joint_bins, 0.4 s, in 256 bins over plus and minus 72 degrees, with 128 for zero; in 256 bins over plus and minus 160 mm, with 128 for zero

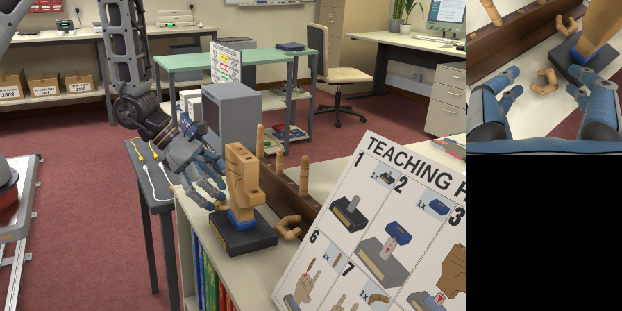R joints -3 36 142 42 -45 87, 774 -90 48, 57 -44 -69, -59 -81 2, 76, tips 18 -46 147, 18 46 147, -18 46 147, -18 -46 147. Torso joints 375. Camera 529 -791 460, 34 85 -41, 93 -37 -1

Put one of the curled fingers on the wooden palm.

129 133 126 125 126 131 145 128 130 128 128 125 128 128 125 128 128 130 128 128
